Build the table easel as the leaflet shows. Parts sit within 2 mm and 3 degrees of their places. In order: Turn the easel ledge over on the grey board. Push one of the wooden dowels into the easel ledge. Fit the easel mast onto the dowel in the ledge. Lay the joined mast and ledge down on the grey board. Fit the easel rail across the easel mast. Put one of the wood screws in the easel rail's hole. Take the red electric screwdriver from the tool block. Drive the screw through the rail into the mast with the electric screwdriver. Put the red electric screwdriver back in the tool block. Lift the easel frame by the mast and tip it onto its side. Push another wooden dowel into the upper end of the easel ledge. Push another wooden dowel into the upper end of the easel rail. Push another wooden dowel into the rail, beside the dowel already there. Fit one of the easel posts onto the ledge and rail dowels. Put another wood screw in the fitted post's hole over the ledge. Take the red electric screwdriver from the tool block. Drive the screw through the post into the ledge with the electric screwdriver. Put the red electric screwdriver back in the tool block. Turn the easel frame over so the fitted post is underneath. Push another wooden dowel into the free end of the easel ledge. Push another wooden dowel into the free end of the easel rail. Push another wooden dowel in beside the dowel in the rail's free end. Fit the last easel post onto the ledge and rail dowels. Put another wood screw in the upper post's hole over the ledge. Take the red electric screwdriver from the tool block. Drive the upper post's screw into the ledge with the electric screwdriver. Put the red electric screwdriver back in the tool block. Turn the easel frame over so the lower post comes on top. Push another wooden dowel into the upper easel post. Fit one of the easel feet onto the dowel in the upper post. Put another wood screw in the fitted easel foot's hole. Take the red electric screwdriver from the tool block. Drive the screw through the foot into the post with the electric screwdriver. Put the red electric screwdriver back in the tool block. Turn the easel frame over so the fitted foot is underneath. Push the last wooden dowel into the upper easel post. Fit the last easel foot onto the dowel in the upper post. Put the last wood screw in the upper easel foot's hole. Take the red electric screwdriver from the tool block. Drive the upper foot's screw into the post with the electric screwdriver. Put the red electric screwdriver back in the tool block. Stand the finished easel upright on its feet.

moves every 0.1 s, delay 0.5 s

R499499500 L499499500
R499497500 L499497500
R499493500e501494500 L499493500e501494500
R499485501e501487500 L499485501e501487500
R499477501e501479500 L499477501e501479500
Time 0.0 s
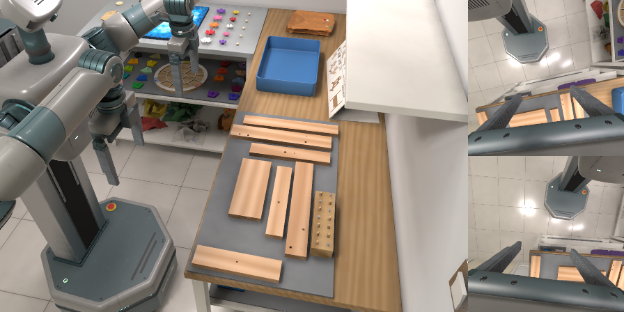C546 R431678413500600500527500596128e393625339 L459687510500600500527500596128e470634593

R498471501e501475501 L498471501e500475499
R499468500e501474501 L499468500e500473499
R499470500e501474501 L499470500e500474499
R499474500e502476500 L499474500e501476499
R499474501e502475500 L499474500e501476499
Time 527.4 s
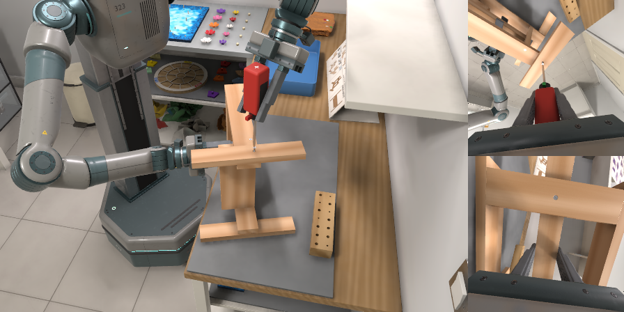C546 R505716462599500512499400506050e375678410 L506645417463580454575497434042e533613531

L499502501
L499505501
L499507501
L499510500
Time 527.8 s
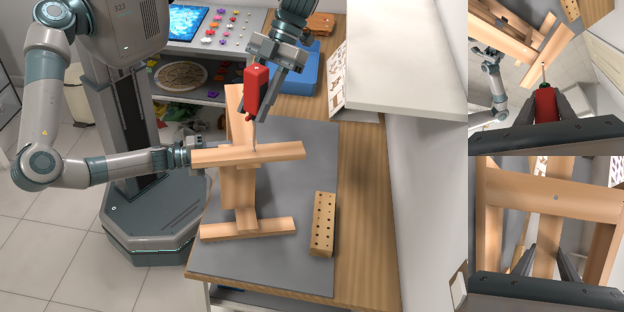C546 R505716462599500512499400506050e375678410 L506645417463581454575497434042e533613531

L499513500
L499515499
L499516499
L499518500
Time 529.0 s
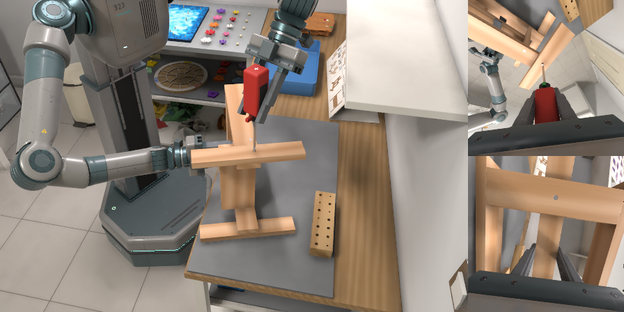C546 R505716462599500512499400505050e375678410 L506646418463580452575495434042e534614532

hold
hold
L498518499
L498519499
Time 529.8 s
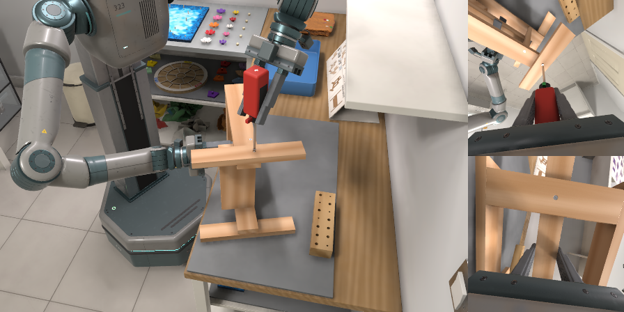C546 R505716462599500512499400506050e375678410 L506647418463580453575495434042e534614532

L498520499
hold
L498520499
L498520499
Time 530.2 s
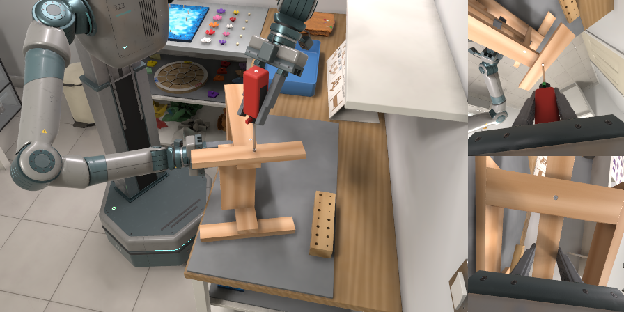C546 R505716462599500512499400505050e375678410 L506648418463580452575495434042e534615532

L498520499
L498520499
L498520499
L498520499
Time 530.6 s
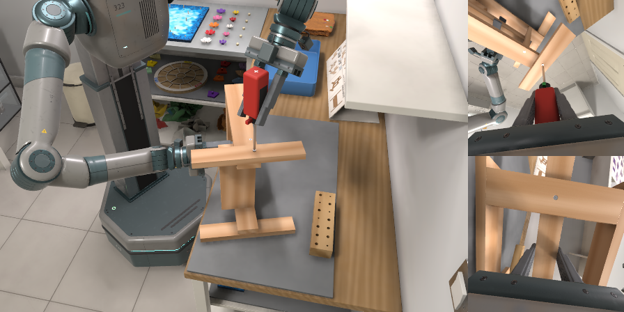C546 R505716462599500512499400506050e375678410 L506648418463580452575495434042e534615532

L498521499
hold
hold
hold
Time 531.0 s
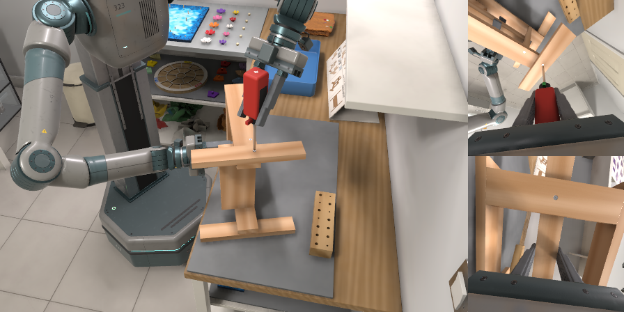C546 R505716462599500512499400505050e375678410 L506648418464580452575495434042e534615532

L498520498
L498521499
hold
L498521499
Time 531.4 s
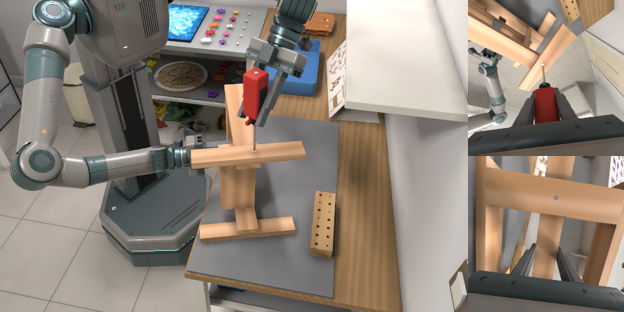C546 R505716462599500512499400505050e375678410 L506649418464580452575495434042e534615532

hold
hold
hold
hold
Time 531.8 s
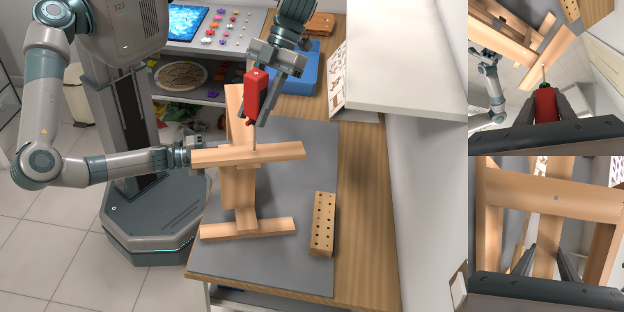C546 R505716462599500512499400505050e375678410 L506649418464580452576495435042e534615532

hold
L499499501501501500500
L501480506500500500500
L509475524501498500500
L518476545501496501500
L525489562501496501500
L527501566502496502500
L526507566503496502500
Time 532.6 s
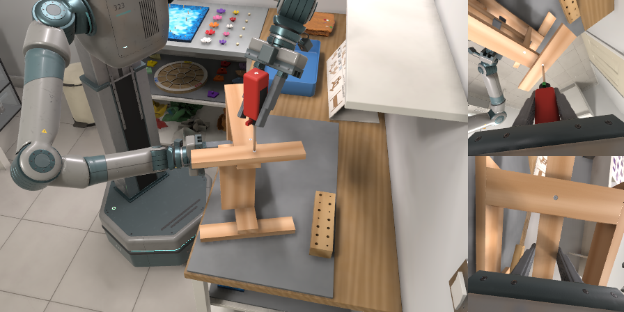C546 R505716462599500512499400506050e375678410 L506649417464580452576495435042e534615532

L524510565503496501500
L523511565503496501500
L523512566503496501500
L523513566503495501500
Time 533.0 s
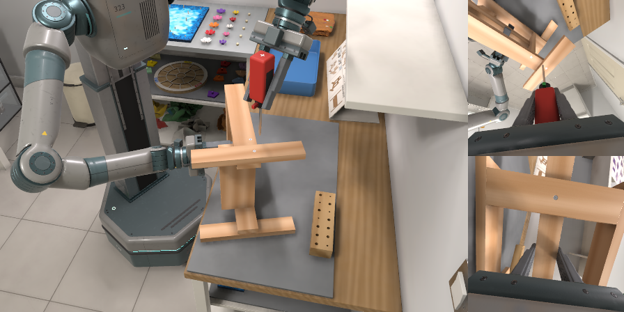C546 R505716462599500512499400506050e375678410 L512643431465580452578496438042e544612549

L523514566503495501500
L522514565503494501500
L522515565503494500500
L521515565503494500500
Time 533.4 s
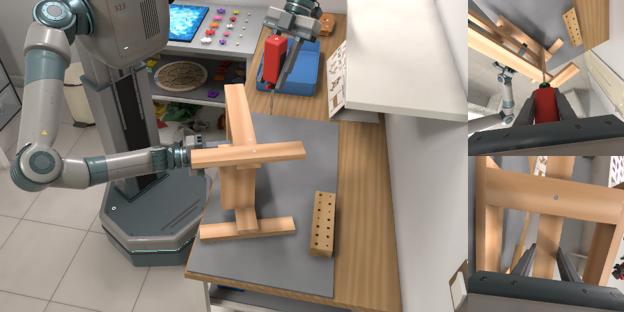C546 R505716462599500512499400506050e375678410 L520647453467581452581499442042e552615570

L521516565503494500500
L521516564503494501500
L521516564502493500500
L522516563502493500500
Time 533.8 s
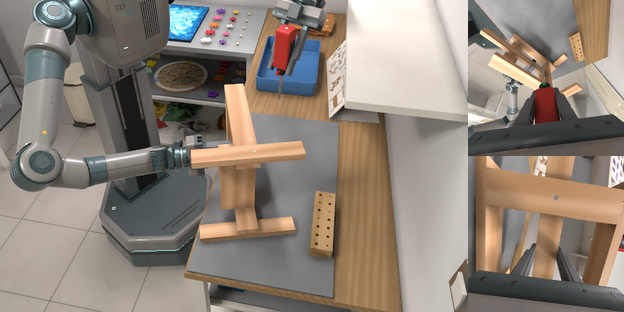C546 R505716462599500512499400505050e375678410 L528652476469582452585501448042e556619593

L521516564502493500500
L522517563503492500500
L521517563503492500500
L522517563503491499500
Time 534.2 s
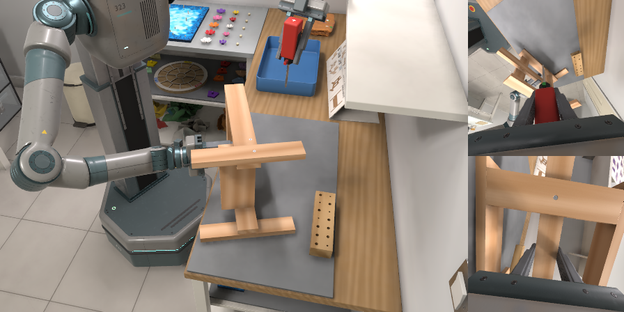C546 R505716462599500512499400505050e375678410 L536658498473583452589503454042e555623615

L522517563502491499500
L523517562502490499500
L523517562502490499500
L523517562502489500500
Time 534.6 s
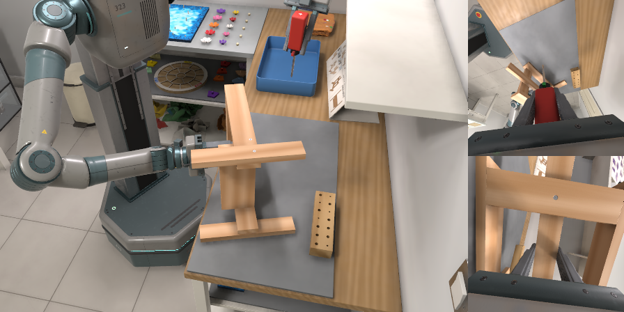C546 R505716462599500512499400505050e375678410 L543664520477584452593504463042e549628637

L524517562502489499500
L525517561502489499500
L526516561502488499500
L526516561502487499500
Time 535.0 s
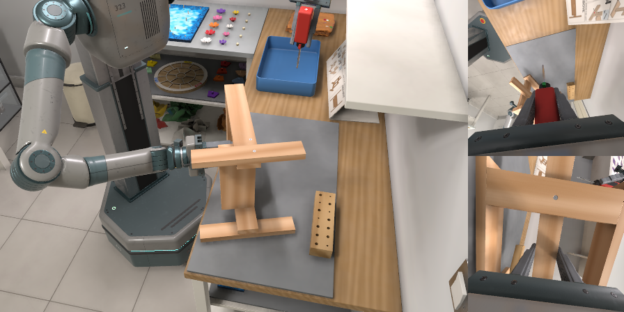C546 R505716462599500512499400505050e375678410 L551670542483586451596504474042e538631657

L527516561502487498500e467503532
Re502502501 L528517561501487498500e468505527
L529516560501486498500e470504524
L530516559501485498500e472502522
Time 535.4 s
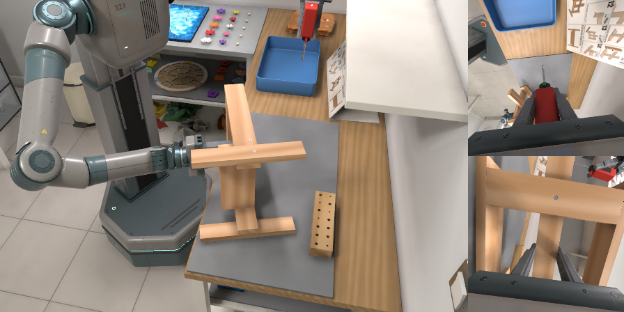C546 R505716462599500512499400505050e375678410 L560677563490587451599504487042e526633672

L531516559501484498500e475500518
L532516559501484498500e478501516
L534515559501483498500e481501513
L535514558500483498500e485501510
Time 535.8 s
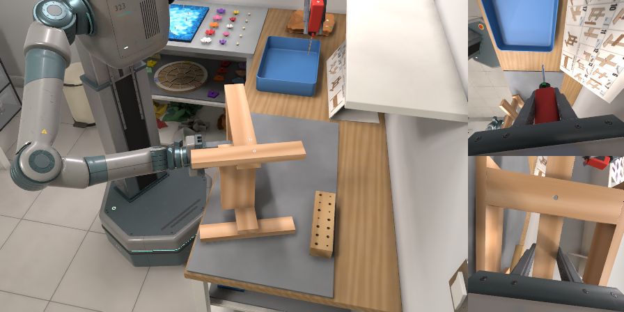C546 R505716462599500512499400505050e375678410 L570683584499587451600502502042e514634682

L536514557500482498500e488501508
L537514557500482498500e492501505
L539513556500481497500e496501503
Re502501501 L541512555500480497500e501502499
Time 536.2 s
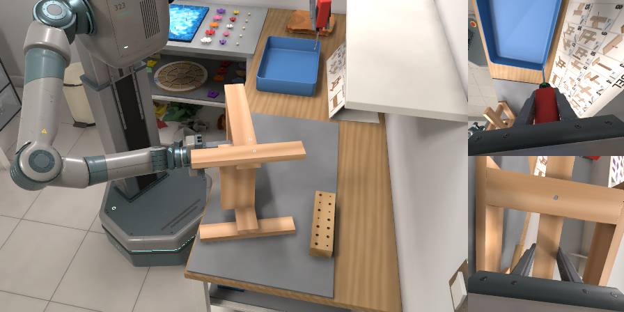C546 R505716462599500512499400505050e375678410 L581689605509587452598501521042e505634688

L543511554500479497500e504502497
L545511552499478498500e510501494
L547511551499478498500e516501490
L549510549499478498500e520502487
